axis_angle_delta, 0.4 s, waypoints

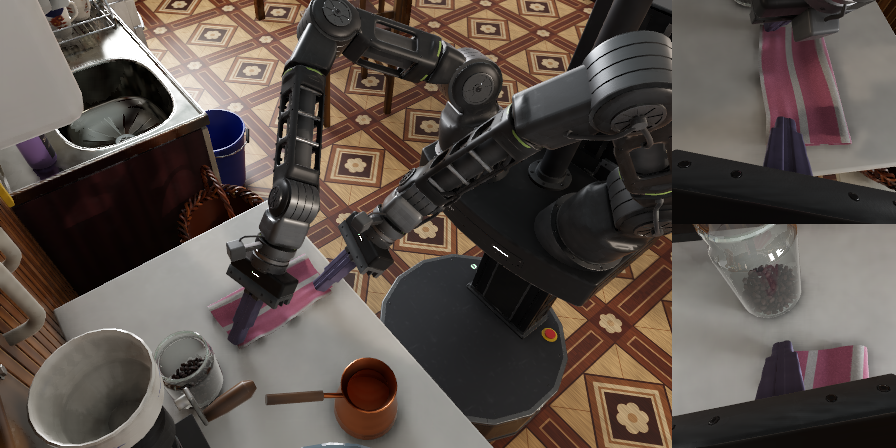R 689 -90 879, 62 17 -76, 26 -97 0, 0. L 508 -89 879, 66 -20 -72, -28 -96 1, 0. Camera 785 322 1659, -38 -51 -77, -80 60 0

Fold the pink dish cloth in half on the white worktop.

right position: 0.0 0.1 2.2; rotation: 0.14 0.99 -0.08 0.2; gripper: 0.0
left position: 0.0 0.0 2.4; rotation: 0.07 -0.62 0.78 0.1; gripper: 0.0
